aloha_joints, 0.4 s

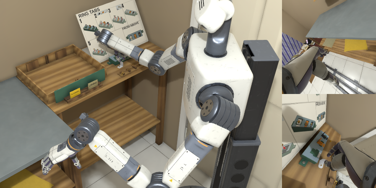R joints 22 36 21 68 -19 -113 98, 378 -681 829, -5 -5 -100, -78 -62 7, 6, tips 15 32 124, 16 62 125, 6 43 74, -10 40 66, -22 39 59. L joints 31 14 -20 103 11 -92 23, 603 167 911, 0 0 -100, -100 0 0, 96, tips 15 12 123, 21 -106 124, 4 -106 125, -13 -107 122, -28 -104 102. Torso joints 707. Camera 375 1083 1978, -5 -78 -62, -100 5 2
[0.539, 0.246, -0.355, 1.800, 0.190, -1.611, 0.394, 1.00, 0.015, 0.012, 0.123, 0.021, -0.106, 0.124, 0.004, -0.106, 0.125, -0.013, -0.107, 0.122, -0.028, -0.104, 0.102, 0.387, 0.631, 0.358, 1.181, -0.330, -1.978, 1.710, 0.06, 0.015, 0.032, 0.124, 0.016, 0.062, 0.125, 0.006, 0.043, 0.074, -0.010, 0.040, 0.066, -0.022, 0.039, 0.059, 0.707]

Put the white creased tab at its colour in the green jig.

[0.539, 0.246, -0.355, 1.799, 0.190, -1.610, 0.394, 1.00, 0.015, 0.012, 0.123, 0.021, -0.106, 0.124, 0.004, -0.106, 0.125, -0.013, -0.107, 0.122, -0.028, -0.104, 0.102, 0.396, 0.624, 0.358, 1.148, -0.336, -1.967, 1.730, 0.06, 0.015, 0.032, 0.124, 0.016, 0.062, 0.126, 0.006, 0.043, 0.074, -0.010, 0.040, 0.065, -0.022, 0.039, 0.059, 0.707]
